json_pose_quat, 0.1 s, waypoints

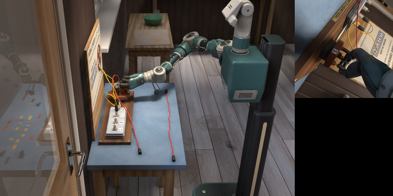R 620 -251 107, 87 -47 -16, 48 88 -3, 9, tips 15 32 125, 24 56 125, 6 56 126, -10 42 56, -22 42 51. Base. Camera 488 1500 1001, -1 -87 -49, -100 1 0
{"arm": {"position": [0.620, -0.251, 0.107], "rotation": [0.625, 0.177, 0.741, -0.171], "gripper": 0.009, "thumb": [0.015, 0.032, 0.125], "index": [0.024, 0.056, 0.125], "middle": [0.006, 0.056, 0.126], "ring": [-0.010, 0.042, 0.056], "little": [-0.022, 0.042, 0.051]}, "base": [0.000, 0.000, 0.000]}

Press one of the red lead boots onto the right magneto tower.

{"arm": {"position": [0.620, -0.251, 0.101], "gripper": 0.001, "thumb": [0.017, 0.050, 0.119], "index": [0.022, 0.049, 0.123], "middle": [0.005, 0.048, 0.122], "little": [-0.021, 0.040, 0.052]}}
